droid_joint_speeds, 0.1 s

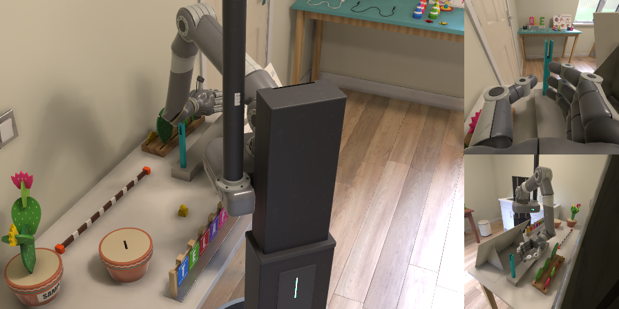R joints -19 61 1 104 -133 89 -129, 701 -45 957, 62 -77 -19, -78 -62 -3, 17, tips 0 -20 174, 30 20 177, 0 20 177, -30 20 177. Torso joints 840. Base. Camera -1174 540 2001, 78 -27 -56, -32 -95 1

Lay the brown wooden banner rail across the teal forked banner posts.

[0.40, -0.68, 0.86, 0.08, 1.25, -0.42, -0.76, 0.85, 0.000, 0.000, 0.000, 0.000, 0.000, 0.000, 0.000, 0.000, 0.000, 0.000, 0.000, 0.000, 0.005, 0.000, 0.000, 0.00]
